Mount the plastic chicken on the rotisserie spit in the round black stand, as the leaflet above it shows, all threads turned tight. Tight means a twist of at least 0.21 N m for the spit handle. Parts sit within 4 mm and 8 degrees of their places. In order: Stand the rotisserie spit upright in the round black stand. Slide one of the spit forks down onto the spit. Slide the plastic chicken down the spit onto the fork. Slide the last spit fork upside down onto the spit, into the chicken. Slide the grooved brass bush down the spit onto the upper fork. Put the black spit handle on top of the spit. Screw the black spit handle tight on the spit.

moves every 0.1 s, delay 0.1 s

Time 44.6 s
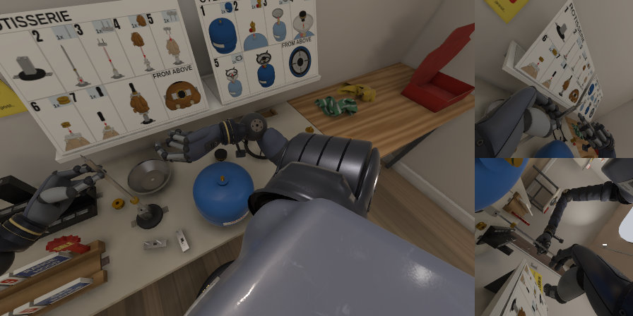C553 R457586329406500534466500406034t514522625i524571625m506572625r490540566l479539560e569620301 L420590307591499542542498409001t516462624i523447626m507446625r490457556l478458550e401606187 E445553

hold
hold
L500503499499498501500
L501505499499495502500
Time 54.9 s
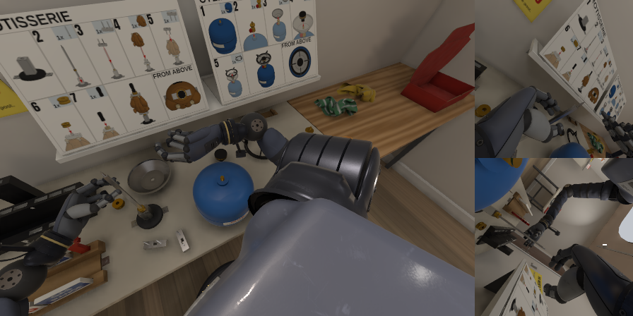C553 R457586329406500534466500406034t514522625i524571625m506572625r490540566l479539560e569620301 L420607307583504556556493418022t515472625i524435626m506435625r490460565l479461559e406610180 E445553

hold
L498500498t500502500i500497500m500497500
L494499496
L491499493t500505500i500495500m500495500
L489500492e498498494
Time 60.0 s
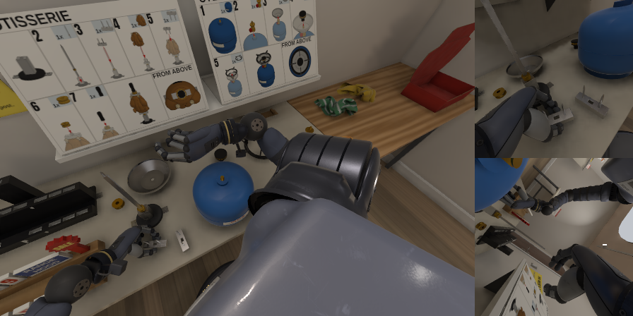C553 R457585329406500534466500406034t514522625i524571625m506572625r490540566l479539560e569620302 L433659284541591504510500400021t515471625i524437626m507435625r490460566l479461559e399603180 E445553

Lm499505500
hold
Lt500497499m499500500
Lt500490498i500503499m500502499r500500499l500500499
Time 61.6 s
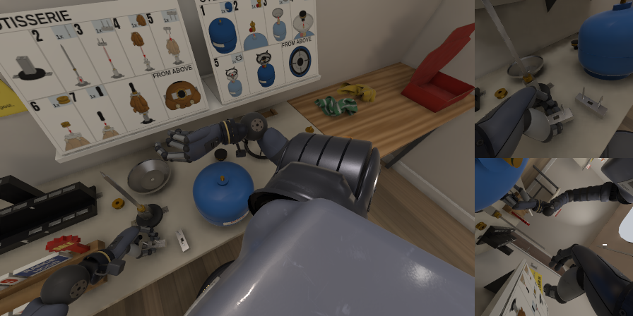C553 R457585329406500534466500406034t514522625i524571625m506572625r490540566l479539560e569620302 L433655284542591504511500401017t515471624i524438625m506438625r490460557l479460552e398602179 E445553

L489460503500496500500t501486496i499506498m500506497r500498499l500499499
L486452505500494499500t502485496i499508498m500508497e487480501
L484448505500494499500t502483495i498509497m500509496
L484448505499494500500m500508497
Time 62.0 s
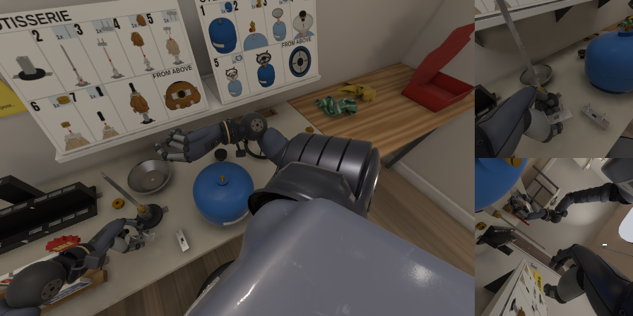C553 R457586329406500534466500406034t514522625i524571625m506572625r490540566l479539560e569620301 L428638285542591507518500402017t515470624i524438625m506438625r490458556l478458551e393594179 E445553

L484448506499493500500
L484447507500493500500i499508497
L485447508500493500500
L485448509500493500500
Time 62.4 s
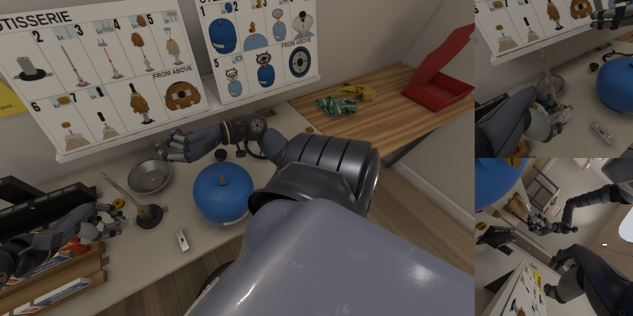C553 R457586329406500534466500406034t514522625i524571625m506572625r490540566l479539560e569620301 L421615288540591511528500404017t515470624i523438625m507438625r490458556l478458551e388586183 E445553

L485448511500493500500
L485449513500493500500e489474518
L487453517500493500500e491474522
L489458519500493500500
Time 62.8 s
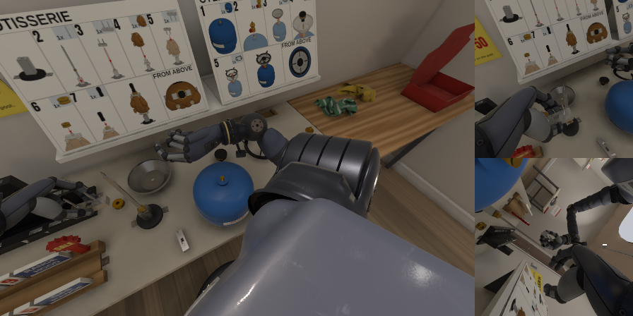C553 R457586329406500534466500406034t514522625i524571625m506572625r490540566l479539560e569620301 L415593294539591516538500408017t515470624i523438625m507438625r490458556l478458551e384575191 E445553

L493469517500495500500
L495480513500497500500
L498491506500498500500
L499497501
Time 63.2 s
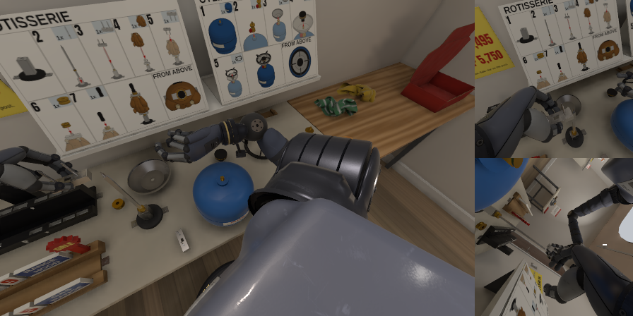C553 R457586328406500534466500406034t514522625i524571625m506572625r490540566l479539560e569620301 L412581300538591518544499410017t515470624i523438625m507438625r490458556l478458551e383570198 E445553

hold
L500500500
hold
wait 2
L500501500
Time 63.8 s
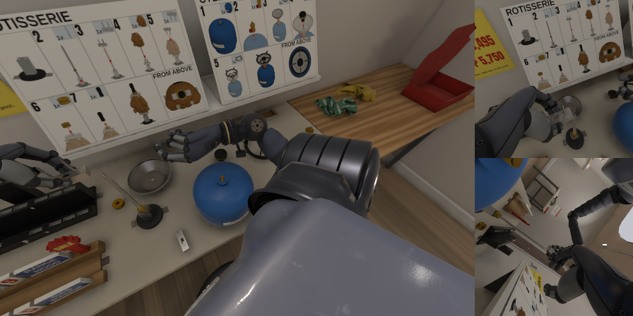C553 R457586329406500534466500406034t514522625i524571625m506572625r490540566l479539560e569620301 L412581300538591518545499411017t515470624i523438625m507438625r490458556l478458551e383570198 E445553

hold
hold
hold
L508500506501500501500
L516500512
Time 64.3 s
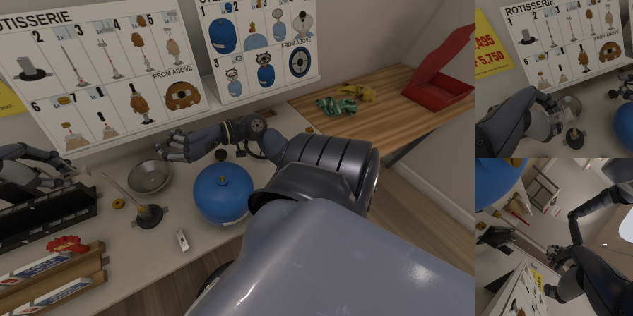C553 R457586329406500534466500406034t514522625i524571625m506572625r490540566l479539560e569620301 L412581301538591518545499411017t515470624i523438625m507438625r490458556l478458551e383570199 E445553

L521500516
L520501516500500501500
L514504511
L507507505501500501500
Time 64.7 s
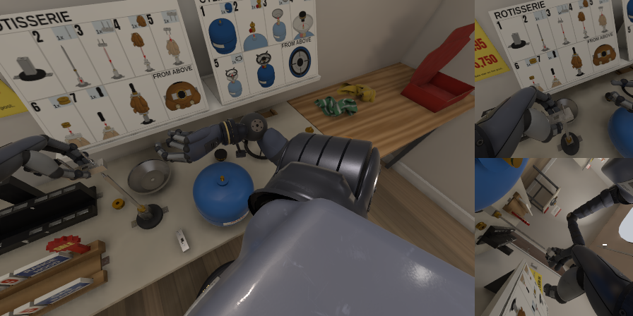C553 R457586328406500534466500406034t514522625i524571625m506572625r490540566l479539560e569620301 L420582307536591519544501410017t515470624i523438625m507438625r490458556l478458551e385570207 E445553

L502510501
L501511500
L500511500
L500512500
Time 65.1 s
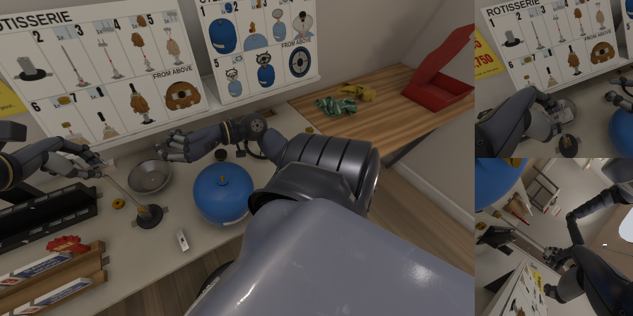C553 R457586329406500534466500406034t514522625i524571625m506572625r490540566l479539560e569620301 L421586308536591520545502410017t515470624i523438625m507438625r490458556l478458551e386573207 E445553

L500512500
L500514500
L500521499
L500529500e503513493
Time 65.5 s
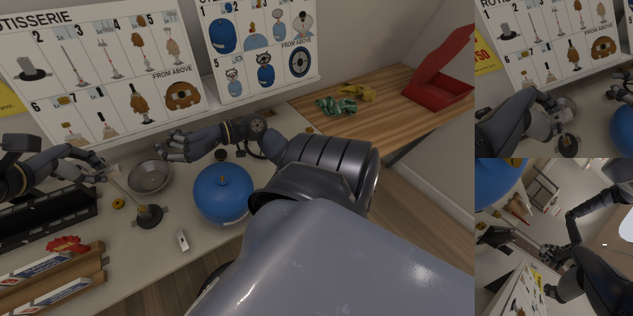C553 R457586329406500534466500406034t514522625i524571625m506572625r490540566l479539560e569620301 L421592308536591519544502410017t515470624i523438625m507438625r490458556l478458551e386577205 E445553

L500536500e504515492
L500539500500500500500
L500541499
L500541499
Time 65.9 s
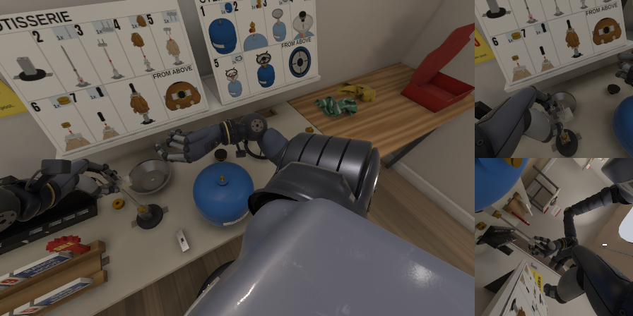C553 R457586329406500534466500406034t514522625i524571625m506572625r490540566l479539560e569620301 L421608308536591519544501410017t515470624i523438625m507438625r490458556l478458551e389585202 E445553

L500540499
L500540500
L500539500
L501538500
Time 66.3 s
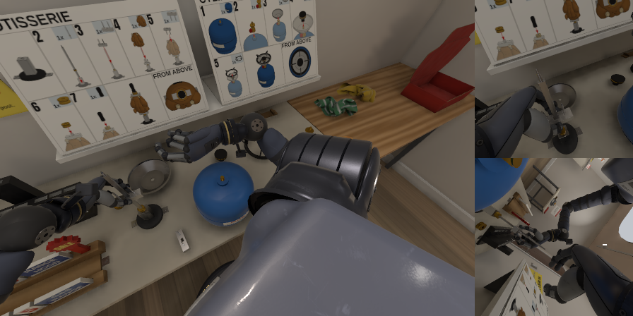C553 R457586329406500534466500406034t514522625i524571625m506572625r490540566l479539560e569620301 L421626308536591519544501410017t515470624i523438625m507438625r490458556l478458551e393593199 E445553

L501530500t501489497i500505498m499506497r500499499
L500521500t501487496i499506498m499507497e503506498
L499515499t501485496i499507498m499508497
L499510499t502483495i499508498m500508497
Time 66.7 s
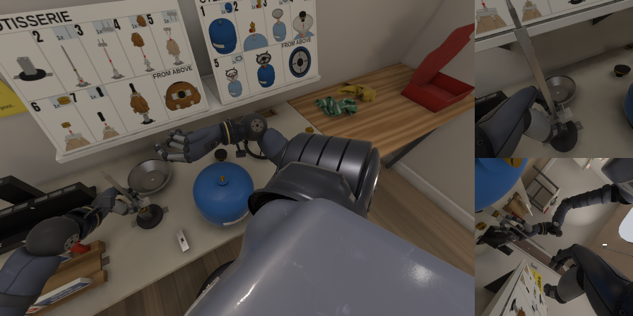C553 R457586329406500534466500406034t514522625i524571625m506572625r490540566l479539560e569620301 L421638308536591519544501410017t515471624i524438625m506439625r490457556l478458551e395597198 E445553

L500505500
hold
Lt501483495
hold
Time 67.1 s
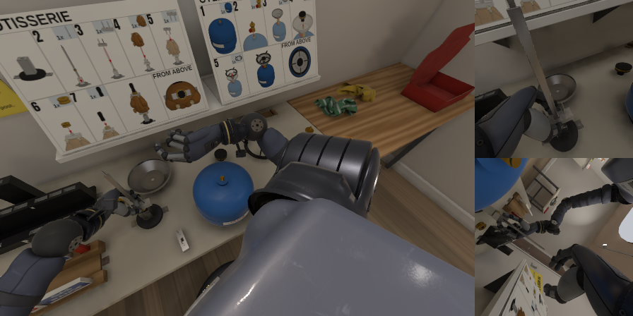C553 R457586329406500534466500406034t514522625i524571625m506572625r490540566l479539560e569620302 L421639308536591520544502410017t516471624i524438625m506439625r490457556l478458551e395597198 E445553

Lt500487497i499506499m499506498
Lt500496499i500502499m500502499
Lt500501500i500499500m500499500
Lt500502500i500498500m500498500
Lt500503500i500496500m500497500
Lt500504500i500496500m500496500
Lt500507500i500492500m500491500r500502504l500502504
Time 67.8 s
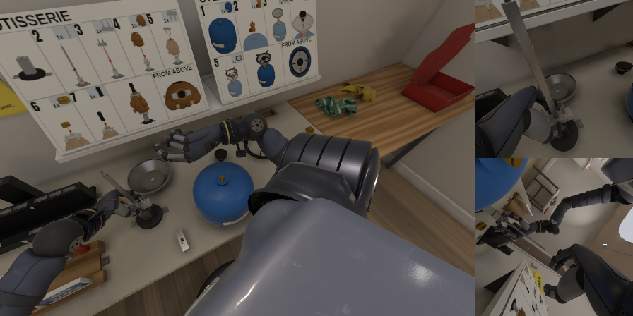C553 R457586329406500534466500406034t514522625i524571625m506572625r490540566l479539560e569620301 L421640308536591519544501410023t516474625i524435625m506436625r490457556l478458551e395598198 E445553

Lt500505500l500501503
L500500500r500502507l501502506
Lt499500500r500500504
Lr500500502l500500503
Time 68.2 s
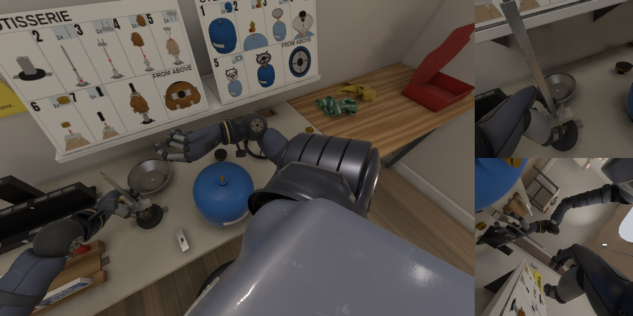C553 R457586329406500534466500406034t514522625i524571625m506572625r490540566l479539560e569620301 L421640308536591519544501410036t516479624i524428625m506428625r490459561l478460556e395598198 E445553

Li499499500r500500502l500500502
Ll500500502
Lr500500502
Lr500500502
hold
Lr500501501
hold
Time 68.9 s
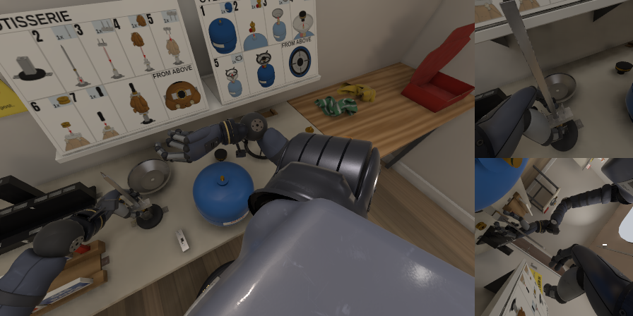C553 R457586329406500534466500406034t514522625i524571625m506572625r490540566l479539560e569620301 L421640308536591519544501410036t515479625i523427625m506428625r490460566l478461559e395598198 E445553

L500499499
hold
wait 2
L491498496t500503500i500498500m500497500
L482495491t500504500i500497500m500496500
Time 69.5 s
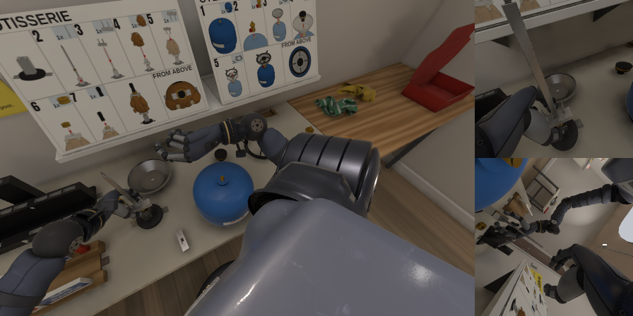C553 R457586329406500534466500406034t514522625i524571625m506572625r490540566l479539560e569620301 L421639307536591519544501410036t515479625i523427625m506428625r490460566l478461559e395597197 E445553

L475493487
L474490484
L480478479
L488466474499501501500
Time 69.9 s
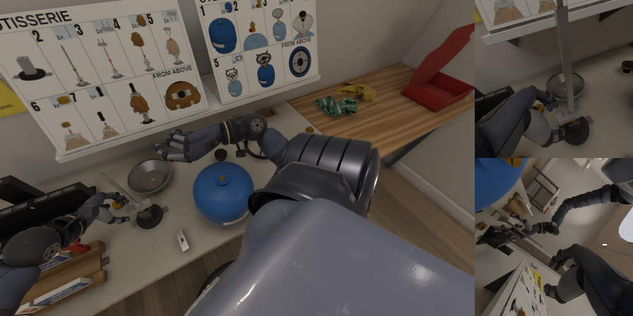C553 R457586329406500534466500406034t514522625i524571625m506572625r490540566l479539560e569620301 L411635302536591519544502410043t515482624i523424625m507424625r490460566l478461559e391592189 E445553

L492460469
L493459466499501501500e490472469
L493460463
L492461462
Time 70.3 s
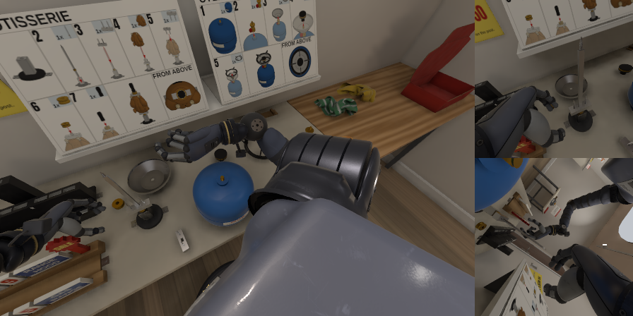C553 R457586329406500534466500406034t514522625i524571625m506572625r490540566l479539560e569620301 L407618288534592518544502410043t515483624i523424625m507424625r490460566l478461559e387580175 E445553

L491463461
L491463460
L491464459
L491464459500500499500
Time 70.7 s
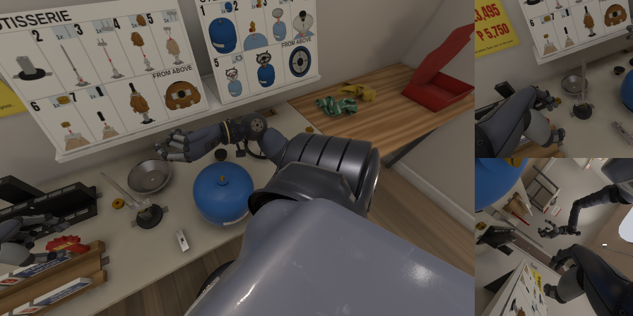C553 R457585329406500534466500406034t514522625i524571625m506572625r490540566l479539560e569620302 L403602271534592518544502410043t515483624i523424625m507424625r490460566l478461559e389570158 E445553

L490465459
L490465459500500499500
L491465459
L490465460500500499500
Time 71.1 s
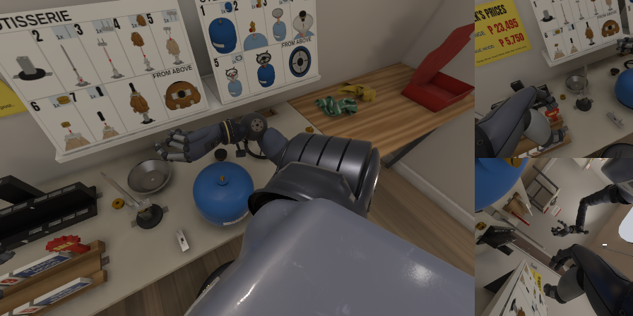C553 R457585329406500534466500406034t514522625i524571625m506572625r490540566l479539560e569620302 L399587253535592519544502410043t515483624i523424625m507424625r490460566l478461559e396560142 E445553

L490467461
L491470464500500499500
L494477473
L496485483
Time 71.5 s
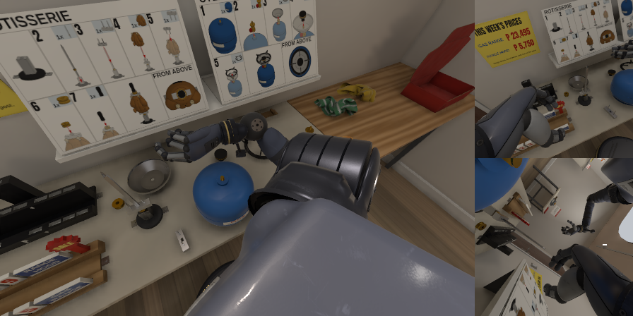C553 R457585329406500534466500406034t514522625i524571625m506572625r490540566l479539560e569620302 L394573237535591519544502410043t515483624i523424625m507424625r490460566l478461559e405553130 E445553

L497493492
hold
hold
hold
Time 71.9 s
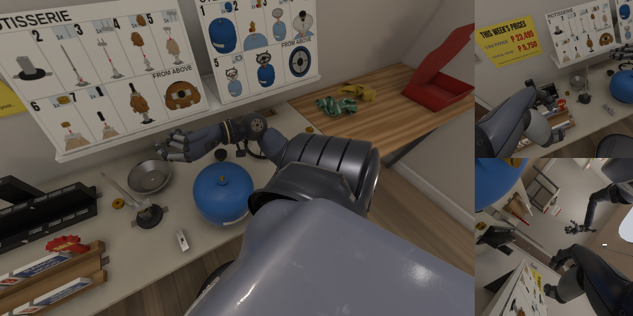C553 R457585329406500534466500406034t514522625i524571625m506572625r490540566l479539560e569620302 L394570234536591519544501410043t515483624i523424625m507424625r490460566l478461559e406552129 E445553

hold
B500500494
B500500483
B500500470
R501500501 L501500502 B500500459
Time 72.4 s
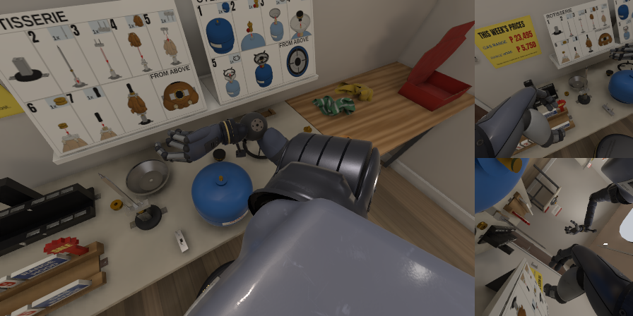C553 R457585329406500534466500406034t514522625i524571625m506572625r490540566l479539560e570620301 L394571234536591519544501410043t515483624i523424625m507424625r490460566l478461559e405552131 E445553

B500500449
R501500501 B500500440
B500500433
B500500428
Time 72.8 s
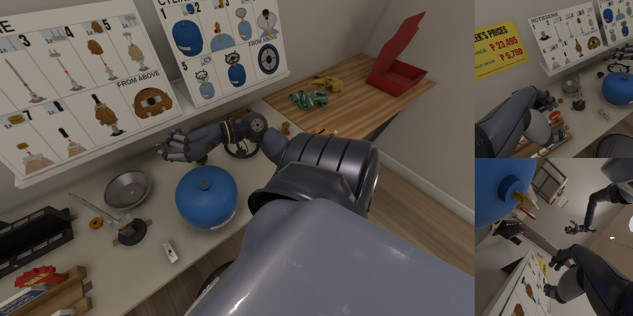C553 R457585329406500534466500406034t514522625i524571625m506572625r490540566l479539560e571620300 L394571234536591519544501410043t515483624i523424625m507424625r490460566l478461559e403552132 E445553

L500500501 B500500424
R501500500 B500500422
B500500422
B500500425
